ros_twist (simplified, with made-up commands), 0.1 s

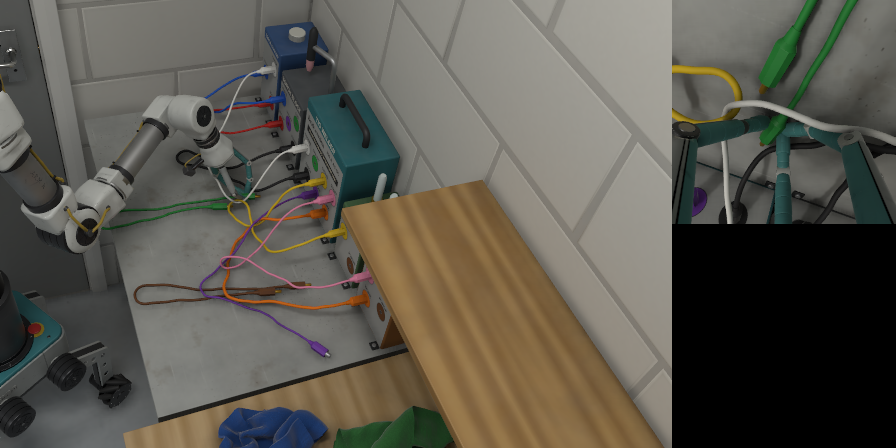R 556 -373 14, 31 -30 -90, 70 72 0, 8, tips 0 -24 199, 3 1 201, -4 1 201. Base. Camera -438 -1157 1372, 59 30 -75, 58 -81 13

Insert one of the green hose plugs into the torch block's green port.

twist: {linear: {x: -0.001, y: 0.040, z: 0.057}, angular: {x: 0.00, y: 0.00, z: 0.00}}
gripper: {position: 0.050}
thumb: {thumb_x: 0.000, thumb_y: 0.026, thumb_z: -0.016}
index: {index_x: -0.032, index_y: -0.020, index_z: -0.033}
middle: {middle_x: 0.031, middle_y: -0.015, middle_z: -0.029}
cmd_vel: {linear: {x: 0.000, y: 0.000}, angular: {z: 0.00}}
